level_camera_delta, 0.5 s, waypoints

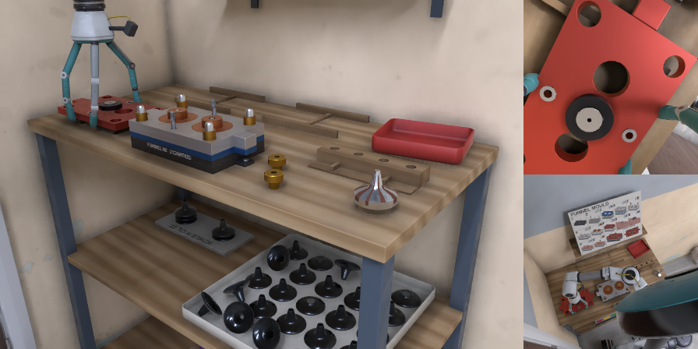R -339 285 1014, -2 100 -3, -64 -4 -77, 125, tips 0 -91 198, 35 43 202, -40 44 205. Base. Camera 311, -1 39 92, 100 2 0

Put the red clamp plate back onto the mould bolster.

R499490501501500499485t500551505i479464497m517470500 B500500500
